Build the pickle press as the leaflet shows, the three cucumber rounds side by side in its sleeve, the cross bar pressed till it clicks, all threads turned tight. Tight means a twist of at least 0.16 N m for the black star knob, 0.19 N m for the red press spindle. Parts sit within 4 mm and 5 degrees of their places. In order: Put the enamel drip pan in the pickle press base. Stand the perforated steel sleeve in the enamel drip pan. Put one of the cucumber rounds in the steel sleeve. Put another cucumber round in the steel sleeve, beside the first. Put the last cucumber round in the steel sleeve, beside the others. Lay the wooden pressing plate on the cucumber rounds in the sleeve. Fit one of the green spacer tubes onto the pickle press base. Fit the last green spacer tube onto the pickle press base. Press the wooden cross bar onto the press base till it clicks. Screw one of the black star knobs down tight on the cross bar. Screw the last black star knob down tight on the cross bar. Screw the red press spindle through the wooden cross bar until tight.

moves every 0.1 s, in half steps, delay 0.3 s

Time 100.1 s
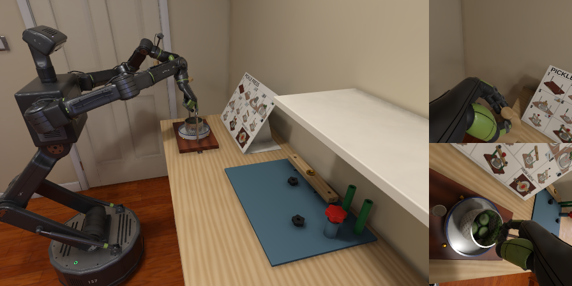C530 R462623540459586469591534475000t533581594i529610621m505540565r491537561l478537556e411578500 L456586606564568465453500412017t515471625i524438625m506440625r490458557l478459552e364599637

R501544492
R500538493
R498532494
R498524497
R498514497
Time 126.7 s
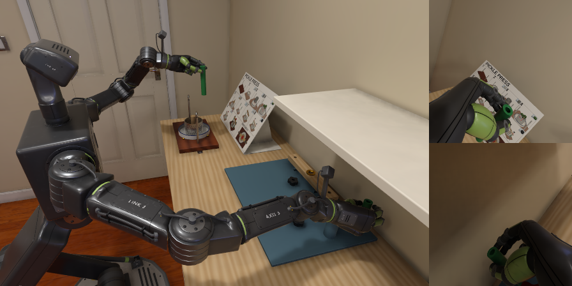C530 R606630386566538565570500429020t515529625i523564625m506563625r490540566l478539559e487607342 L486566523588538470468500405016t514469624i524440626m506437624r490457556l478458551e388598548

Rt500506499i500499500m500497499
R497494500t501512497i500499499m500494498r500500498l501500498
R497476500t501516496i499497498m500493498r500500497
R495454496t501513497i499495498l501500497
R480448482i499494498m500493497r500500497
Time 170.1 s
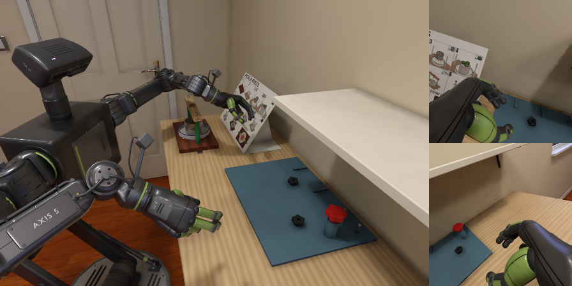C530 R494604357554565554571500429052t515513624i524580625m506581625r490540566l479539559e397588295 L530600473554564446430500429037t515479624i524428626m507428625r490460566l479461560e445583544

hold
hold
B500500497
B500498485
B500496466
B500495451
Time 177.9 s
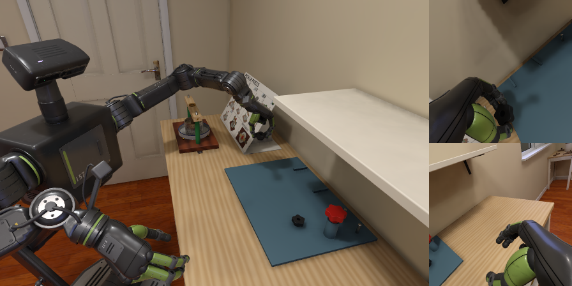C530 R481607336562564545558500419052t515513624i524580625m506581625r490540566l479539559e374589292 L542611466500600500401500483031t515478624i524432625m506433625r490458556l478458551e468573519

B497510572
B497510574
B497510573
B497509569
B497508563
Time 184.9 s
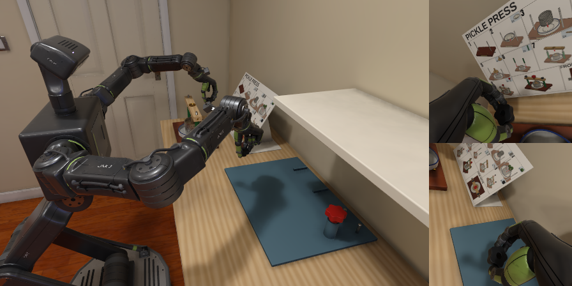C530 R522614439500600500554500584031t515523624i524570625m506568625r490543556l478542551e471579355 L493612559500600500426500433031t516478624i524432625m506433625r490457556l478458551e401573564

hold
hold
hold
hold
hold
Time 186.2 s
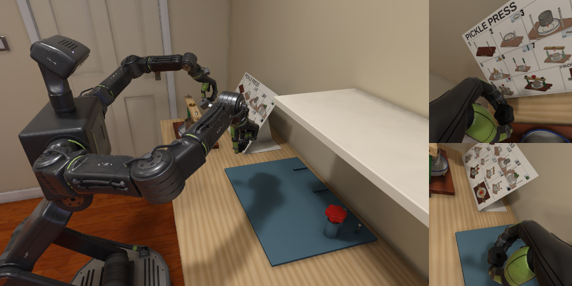C530 R521613440500600499551500586031t515523624i524570625m506568625r490543556l478542551e471579355 L493612559500600500426500433031t515478624i524432625m506433625r490457556l478458551e401573564

B489548502
B489550502
B490546501
B493536501
R504502488 B496522501
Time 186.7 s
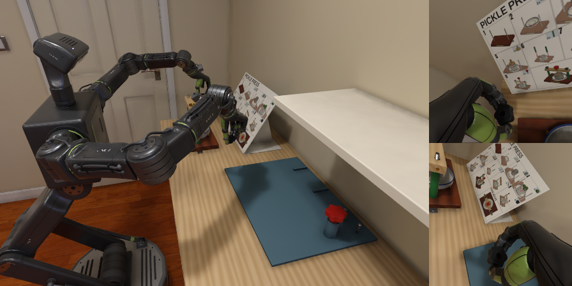C530 R512613459500600499551500586031t515523624i524570625m506568625r490543556l478542551e464579371 L483612578500600500426500432031t515478624i524432625m506433625r490457556l478458551e392573579

R504502485503500500500 B498508501
R502500489
hold
hold
hold
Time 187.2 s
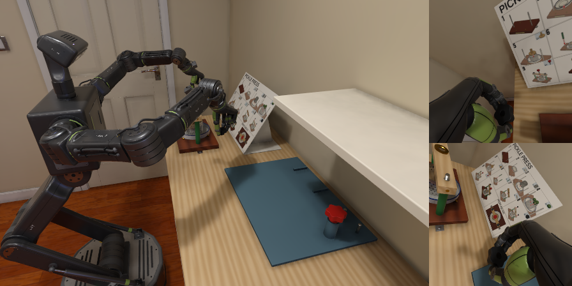C530 R507613471500600500551500586031t515523624i524570625m506568625r490543556l478542551e457579386 L477612590500600500427500432031t515478624i524432625m506433625r490457556l478458551e386573594

hold
hold
hold
hold
hold
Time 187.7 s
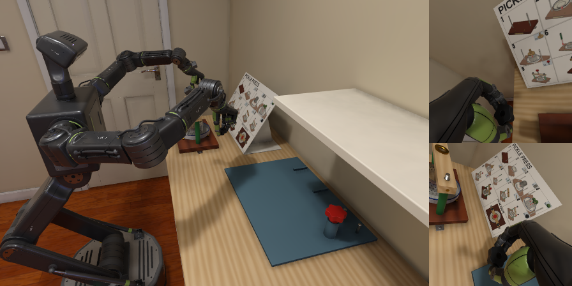C530 R506613472500600500551500586031t515523624i524570625m506568625r490543556l478542551e457579386 L477612591500600500427500432031t515478624i524432625m506433625r490457556l478458551e385573594

R489494512500492500500 L491484487500506500500
R481488528500484500500 L483470475500514500500
R471484542500476500500 L473458465500522500500
R465480551500470500500 L467454457500528500500
R461478556500466500500 L467456450500532500500
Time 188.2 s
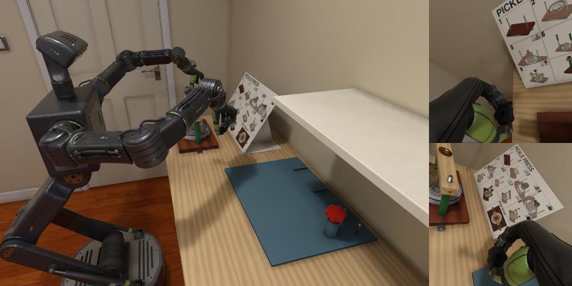C530 R505612474500600500547500588031t515523624i524570625m506568625r490543556l478542551e457579387 L476610588500600500424500435031t515478624i524432625m506433625r490457556l478458551e385573594

R461478559502466499500 L466460448498532501500
R461480559502466499500e512490555 L468470451498530501500
R461478559500466500500 L474484459500526500500
R461478559500466500500 L483510475500516500500
R461480559501466502500 L493528490
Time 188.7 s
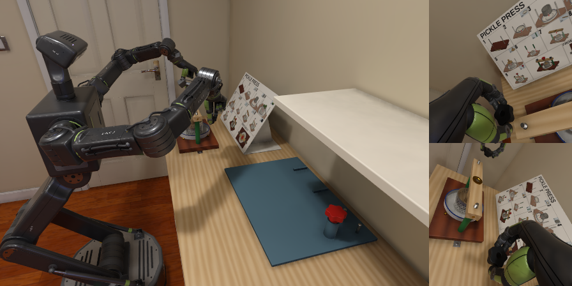C530 R496607489500600500519500598031t515523624i524570625m506568625r490543556l478542551e461579398 L468599576500600500409500458031t515478624i524432625m506433625r490457556l478458551e379572596

R461480559503466500500 L499522498
R460478557502466499500 L499506498
R460482555500466500500
R464492550500468500500e492494569
R477514533500480500500
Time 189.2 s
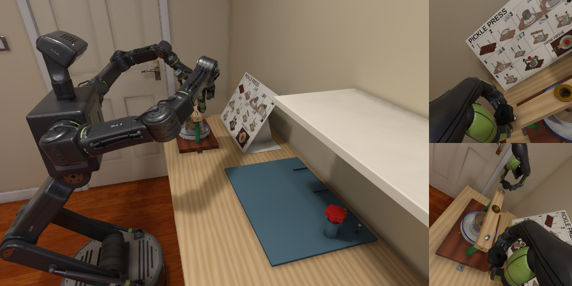C530 R485602506500600500486500599031t515523624i524570625m506568625r490543556l478542551e463577415 L465603573500600500406500467031t515478624i524432625m506433625r490457556l478458551e376574597

R489528512502492499500 L499496496
R497524500
R499508496
R498498497500500500500
hold
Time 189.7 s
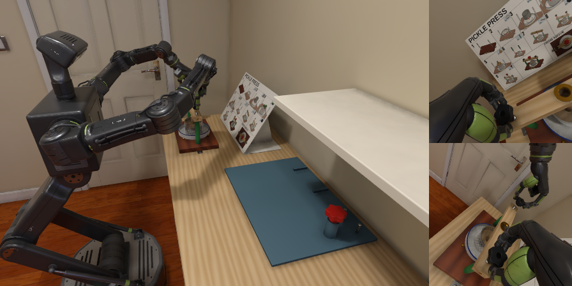C530 R479605516500600500467500594031t515523624i524570625m506568625r490543556l478542551e462578428 L465603572500600500406500467031t515478624i524432625m506433625r490457556l478458551e376574597

R497496500
R498498501497500500500 L500498500
R501502502 L501502502e499494498
R500502500497500500500 L500508500
R499504498t500513497i500493499m499494498 L498512497
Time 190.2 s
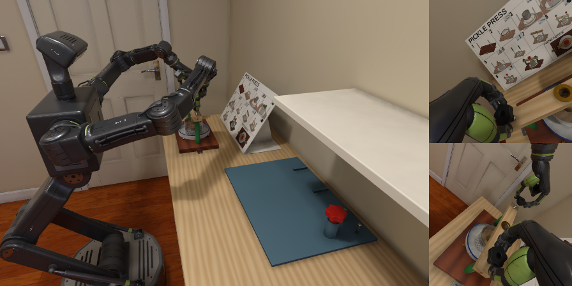C530 R479605516500600500467500594031t515523624i524570625m506568625r490543556l478542551e462579428 L465602572500600500406500467031t515478624i524432625m506433625r490457556l478458551e376574597

R498508497 L496518498
R498514497 L497516500
L499508498
hold
R498498497 L498498497
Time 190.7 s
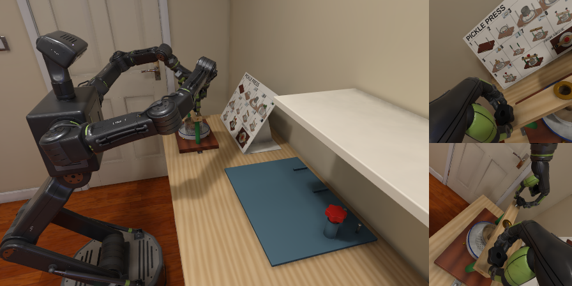C530 R479607516500600498467502594031t515523624i524570625m506569625r490543556l478542551e462579429 L465606573500600500406500467031t515478624i524432625m506433625r490457556l478458551e375574597

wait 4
L500498497
hold
hold
hold
R499504496 L499502496503500500500
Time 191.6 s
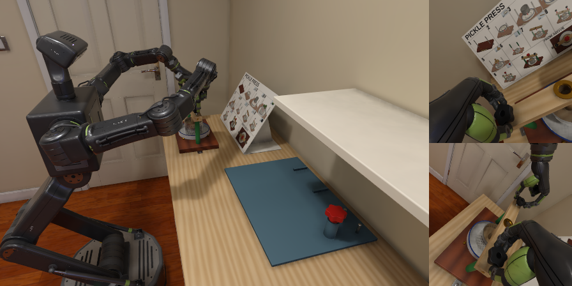C530 R479608516500600498467502594031t515523624i524570625m506569625r490543556l478542551e462580429 L466607573500600500406500467031t515478624i524432625m506433625r490457556l478458551e375575597

R499508496500506500500 L498506494503506500500
R500506497500540500500 L498506494501540502500
R500500497499576498500t502513497e495458447 L498500494498576501500
R498496497499592498500 L498498494498592501500t503484497
R498496497499594498500e477426474 L498498497498594501500
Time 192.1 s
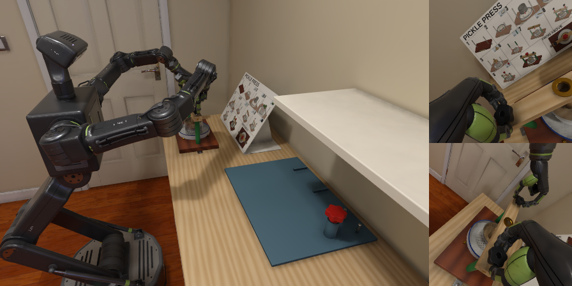C530 R479610516500600497472502596030t514524624i524570625m506569625r490543556l478542551e462580428 L466608573499600501404500472031t514478624i524432625m506433625r490457556l478458551e375575597

R498496497502572499500 L498498497499574498500
R499496498502534499500 L498498497499536498500
R499496498501510502500
hold
R496496498500500500500 L498498497500500500500
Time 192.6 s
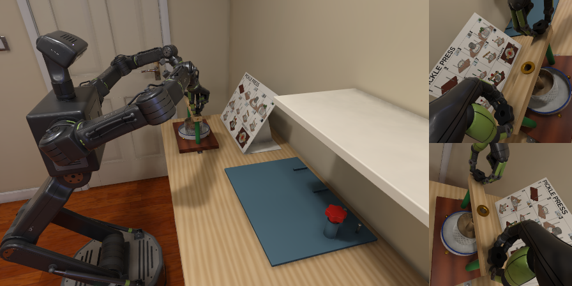C530 R480610516500600498543502590030t514523624i525569625m506568625r490543556l478542551e459566419 L466608573500600501410499543030t516478624i524432625m506433625r490457556l478458551e375580599

hold
hold
R502498510t502507499i499497500m500498500 L508496490t500492499i499504499m500503499
R508500521t501500500i500499500m500499500 L519496485t500501500i500501500m500501500
R511500529t501500500i500504500m500504500 L528496481t500501499i500497500m500497500
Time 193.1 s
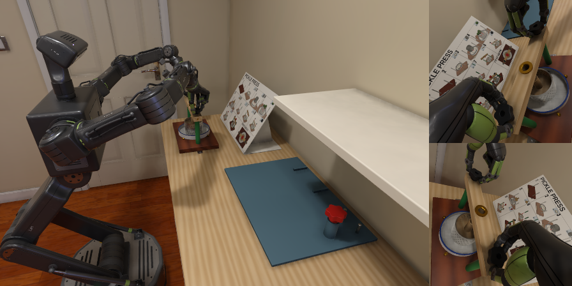C530 R480610516500600498545502590030t514523624i525569625m506568625r490543556l478542551e459565419 L466608573500600501411499545031t516478625i524432625m506434625r490457556l478458551e375580599

R513502532t501502499i501507500m500507500 L533498482t502499499i501493500m500493500
R503502532t502502499i500513500m500512500r500499502l500499501 L534498496t503499499i500487500m500486500r500501502l500501501
R491502533t504500500i500519500m500519501r501496504l501498505 L535496508t503502500i500480500m500479500r500503503l500502505e525486490
R496500537r500499505l500499503 L539496504r500501505l500501504
R512502535t501504500m501510500r500499503l501499506 L543498492t498495500i500490500r500501503l501502504
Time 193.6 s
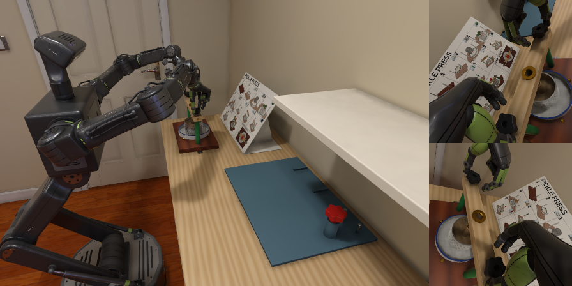C530 R481610521500600497545503589055t511502624i525572625m506571624r490543556l478542551e459567425 L470608570499600501411499545053t514498624i524429625m506430625r490457556l478458551e380579597

R526502523t499506500r500501504l501499504 L536498475t500492500r500500502l501501504
R535500508t496506500 L521496461t503491500r500499504l501501504
R534498489t493505500i499500500r500501503l500500502 L501496456t507493501r500500504l500499503
R529500475t490502500r500500502l500500501e503502500 L483496458t511495501l500500502
R519500465t488497500l500500501 L469496470t514501501
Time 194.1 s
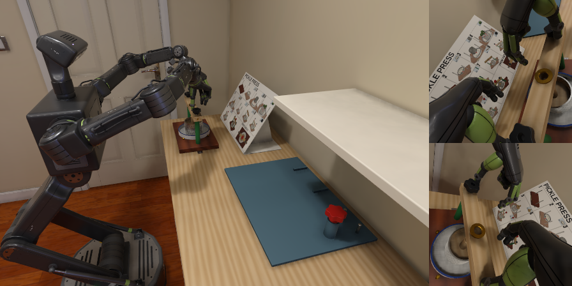C530 R482611531500600498545502589071t522503624i524589625m506589625r490541562l479539558e458568433 L479609570499600501411499545073t508499623i524411625m506411625r490459561l479461557e387577595

R507502458t488491499r500499501 L461498486t514508501r500501501
R488502462t493486499r500499501 L460500506t510513501r500501501
R473500472t499485499 L467500523t504514500
R466500490t502487500 L482500534t499513499
R465500502t506491500r500500501 L499500537t496511499
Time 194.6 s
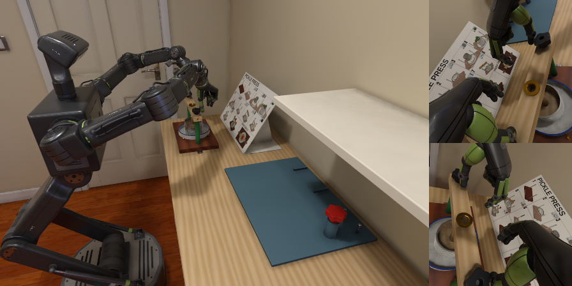C530 R488611524500600498545502589061t509513624i523589625m507589625r490541565l478539559e458568430 L475608563500600501411499546061t521487624i524411625m506411625r490460565l479461560e385577595

R470500516t508496501 L515498531t494508499
R478500525t510500501 L527498521t493503500
R493500532t510504501 L533498506t491498500
R510500532t507508501 L536498492t490493501
R525502522t502510501 L531498474t490489501e525486487
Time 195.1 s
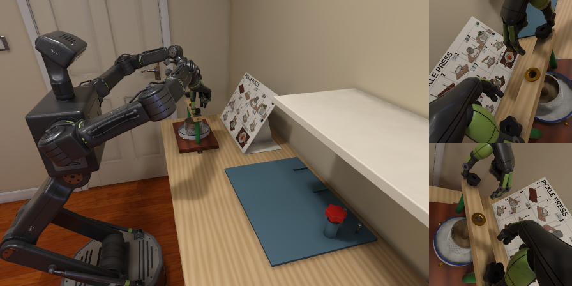C530 R480611524500600498544502590080t509494623i523589625m507589625r490540566l478539559e458566427 L473609570499600501411499545080t525506623i524411625m506411625r490460566l479461560e381579597

R535502505t498509501 L520498459t496487501
R537500486t495508501 L501496456t503488501
R531498474t492505500 L483496458t509490502
R517500461t490500500e505498479 L468494471t515495502
R501502456t488493499 L460496484
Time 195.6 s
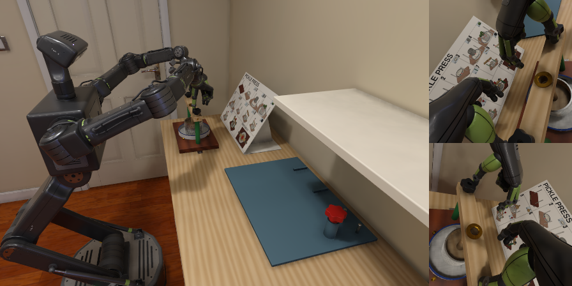C530 R484611531500600498545502589069t525505624i523589625m507589625r490540566l478539559e458568434 L479609568499600501411499545074t503499623i524411625m506411625r490460566l479461560e387577594

R484502460t490486499 L460498506t517511502
R469502473t495482499 L468500525t511516501
R463500492t500485499 L483500539t505519500
R462500509t504490500 L500502542t498517499
R473502521t507494500 L518502533t496513498
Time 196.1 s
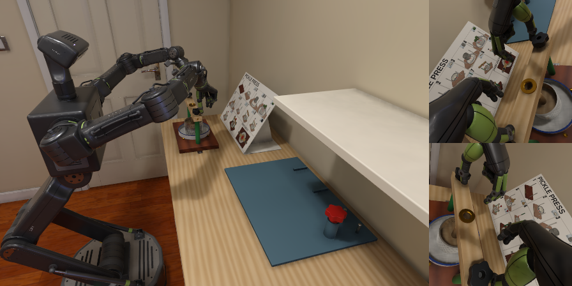C530 R487611522500600498545502589064t509510624i523589625m507589625r490540566l478539559e459568428 L473608564500600501411499546058t521483625i524411625m506411625r490460566l479461560e383577596

R483500529t509499501 L531500520t494506499
R498500533t509504501 L536500502t493500500
R513502530t506508501 L535498488t489494501
R529502517t501510501 L528496471t489488502
R538502503t498509501 L519496457t491483502
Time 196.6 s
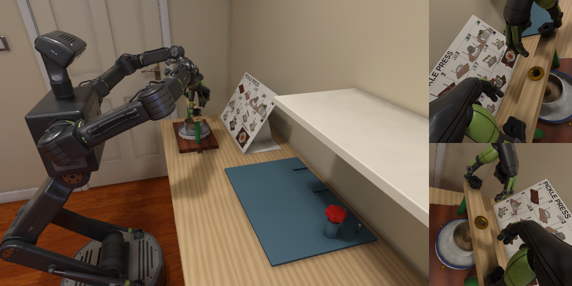C530 R479611526500600498544502590081t514493623i523589625m507589625r490540566l478539559e458567429 L474609571499600501411499545085t528510622i524411625m506411625r490460566l479461560e383578596

R537500484t495508501 L503498452t500483501e500490497
R532500468 L484498455t510486502
R515500458t489499500e504498478 L466496472t515491502
R496502456t488491499 L457498491t517500502
R476502466t492486499 L460500513t516508502
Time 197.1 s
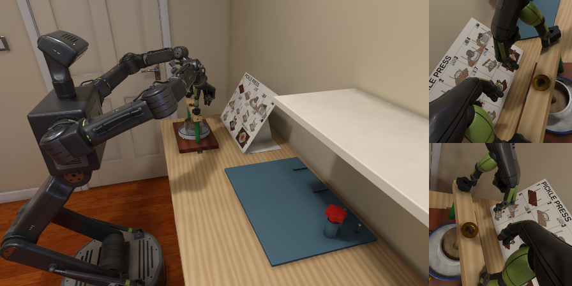C530 R487611530500600498545502589063t524511625i523589625m507589625r490540566l478539559e458569434 L479609566500600501411499546069t499494622i524411625m506411625r490460566l479461560e388577594

R463500479t498486499 L470500531t511515501
R463498496t502488499 L487502541t504518501
R468500513t506492500 L504504541t496522500
R477500526t507497500 L521502534t491519499
R487500531t507501501 L527504528t486519499
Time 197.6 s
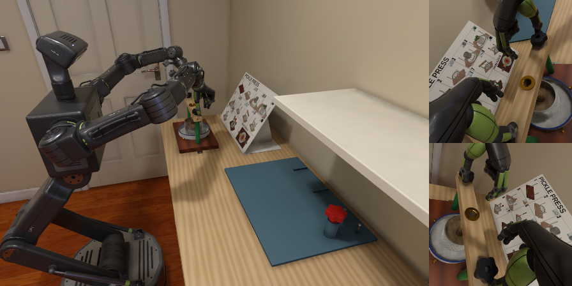C530 R484611521500600498545501589071t507503624i523589625m507589625r490540566l478539559e459567426 L472608565500600501411499545056t527482624i524411625m506411625r490460566l479461560e381578597

R491500526t509505501 L519502523t477516499
Rt511509501 Lt471511500
Rt512512501 Lt468507500
Rt512514501 Lt465504500
Rt513515501 Lt463503499
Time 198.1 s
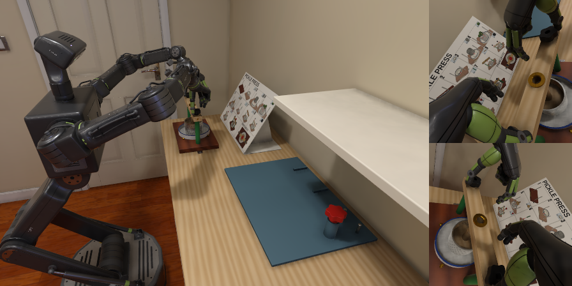C530 R480611524500600498544502590081t508493623i523589625m507589625r490540566l478539559e458567429 L476609568499600501410499544076t540502622i524411625m506411625r490460566l479461560e384578596

Rt513516501 L502502528t461502499
Rt513518500 Lt459501498
R497500509t507507501i500494500m500495500 L496502515t471492501i500505500m500505500
R497498485t504504501 L476504480t476488501
R499498464498506501500t498500500i500494500m500495500e502486450 L462504466t481488501i500505500m500505500e475494506
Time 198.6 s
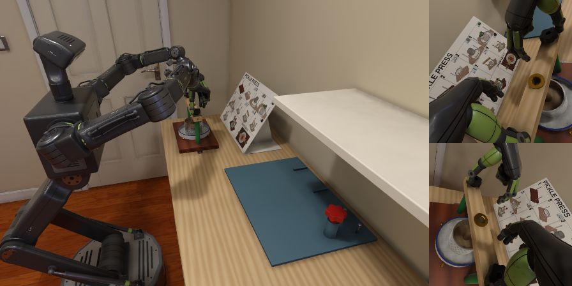C530 R480611524500600498544502590079t511496623i523589625m507589625r490540566l478539559e458567430 L475609567499600500410499543076t537502622i524411625m506411625r490460566l479461560e384578596

R500494454500514500500t497498500i500494500m500495500 L458502488t489496500i500505500m500505500
R498490462500522500500m500495500 L462496519500506500500t496495500i500505500m500505500
R495492479500526500500t499504500i500499500m500500501 L476490543500512500500t499500500i500501500m500500501
R495496493500526500500t500510501i500498500m500499500r500500499l500500499 L490490546500518500500t500494500i500502500m500501500l500500499
R499500498500524500500t500510500i500499500m500498500r499500500l501500500 L498496526500524500500t500498500m500501500l501500500
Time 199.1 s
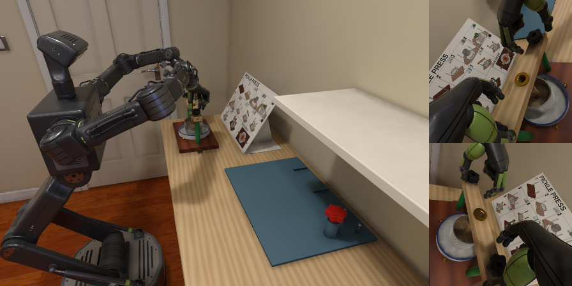C530 R480611518500600498550502587067t516499624i523581625m506582625r490540566l478539559e458565422 L467610565499600501410499544057t516489624i524418625m506418625r490460566l479461560e378578598

R499500498498520501500t500503500m500498499r499500500 L501498504500524500500t500496500i500503500m500503500
Rt500506500i500496500m500495500r500500499l500500499 L499496496500514500500t499500500i500501500m500501500
Rt499505500i501500500m500499500r501500500l500500501 Lt500501500
Ri500501500 Lt500501500
Rt500502500i500501500m500501500l500500501
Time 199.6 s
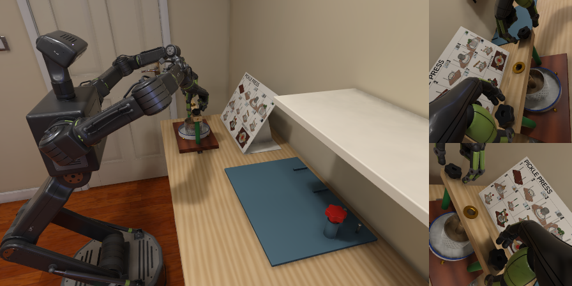C530 R479611517499600498568502574056t516508624i523579625m506579625r490540566l479539559e456560422 L466609572500600501420499559049t515485624i524421625m506421625r490460566l479461559e377580598

Rt500502500i500501500m500501500 L499498498
R499498498502502499500t500503500i500497500m500497500 Lt500497500i500503500m500503500
R499498498502506499500t500505500i500495500m500495500 Lt500495500i500505500m500505500
R499498496500512500500t500505500 L498498497500502500500i500505500
R499498496500510500500t500505500i500495500m500495500 Lt500496500i500505500m500505500
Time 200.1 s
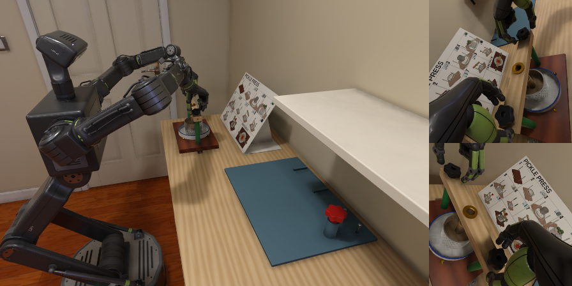C530 R479611517499600498568502574050t515514624i524578625m506578625r491540566l478539560e456560422 L466609572500600501420499560050t515486624i524421625m506421625r490460566l479461559e377580598

R498498497500504500500t500504500i500496500m500495500 Lt500496500i500505500m500505500
Rt500504500i500496500 Li500505500m500505500
Rt500505500i500496500m500495500 Lt500501500i500505500m500505500
Rt500499500i500496500m500495500 Li500505500m500505500
Rt500499500i500496500m500501500 L499496496502502499500i500501500m500505500
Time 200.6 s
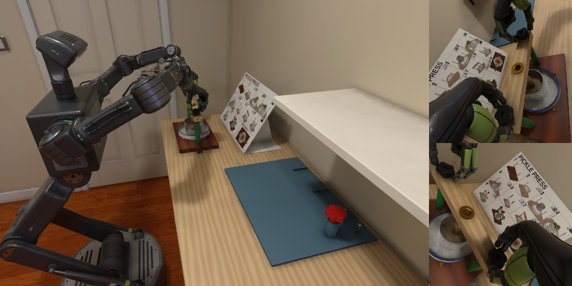C530 R479611516499600498572502569036t515520625i524571625m506571625r491540566l478539560e455559423 L466609572500600501420499560037t515480624i524429625m506428625r490460566l479461559e377581598

Rt501511498m500497499l501500499 L499496498502512499500t500499500i500501500m501500500
R498498497500502500500t502524494i499492498m499492497r499500497l501500497 L496498498500524500500t501488498i499505498m500503498r500500499l500500499
R498498497500512500500t503534489i498487496m499486495 L498498497500532500500t502477495i499511497m500509496r500500497l500500498
R499498498500522500500i498486495m499486494r500500497e488482518 L498498497500534500500t502472492i498514496m499512495l500500497
R499498498500530500500t504532489i498485495m500485494r500500497l501500497 L498496497500534500500t501472492i498515496m500512496r500500497
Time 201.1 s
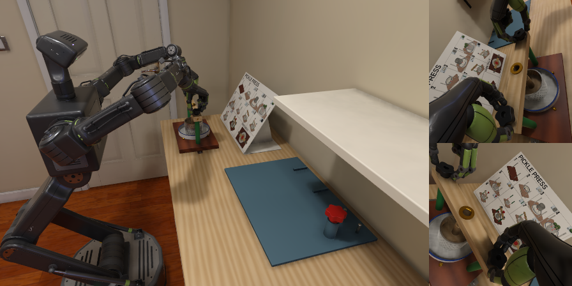C530 R479611516499600498572502569032t515521625i524568626m506568625r491540566l479539559e455559423 L466609572500600501424499565034t515481624i524431626m506432626r490460566l479461559e378581598

R500498497500532500500t505532489 L498496497500534500500t500471491i498517495m500512495r500500497l501499497e525492490
R499498496500532500500i498487496r500500497 L497496495500534500500t499472491
R499498496500532500500t509533489m499484494r500500497l500500498 L497498495501534502500t498472491r500500497l501499498
R499498496498532501500 L497498495501534502500t497472491r500500497l500500498
R499498496498532501500t513532489r500501497l500500498 L497496495500534500500
